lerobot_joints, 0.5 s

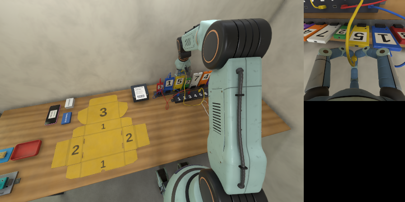R joints 11 34 81 -12 44 -62, 600 -157 965, 19 -20 -96, 53 85 -7, 5, tips 0 -11 130, 9 5 130, -10 6 132. Torso joints 270. Base. Camera 43 193 1509, 56 -14 -82, -24 -97 0
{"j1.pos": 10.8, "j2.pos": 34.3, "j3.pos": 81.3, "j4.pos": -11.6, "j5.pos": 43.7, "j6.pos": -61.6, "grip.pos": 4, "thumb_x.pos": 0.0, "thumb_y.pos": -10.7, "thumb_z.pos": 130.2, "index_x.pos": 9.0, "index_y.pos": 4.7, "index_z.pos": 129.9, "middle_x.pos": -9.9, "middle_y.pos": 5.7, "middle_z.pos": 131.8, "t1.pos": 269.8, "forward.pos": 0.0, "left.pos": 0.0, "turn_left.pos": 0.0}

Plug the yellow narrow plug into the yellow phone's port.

{"j1.pos": 14.2, "j2.pos": 44.4, "j3.pos": 59.3, "j4.pos": 1.5, "j5.pos": 70.3, "j6.pos": -74.6, "grip.pos": 0, "thumb_x.pos": 0.0, "thumb_y.pos": -2.7, "thumb_z.pos": 125.2, "index_x.pos": -3.0, "index_y.pos": -2.3, "index_z.pos": 120.9, "middle_x.pos": 4.1, "middle_y.pos": -1.3, "middle_z.pos": 119.8, "t1.pos": 269.8, "forward.pos": 0.1, "left.pos": 0.0, "turn_left.pos": 0.0}
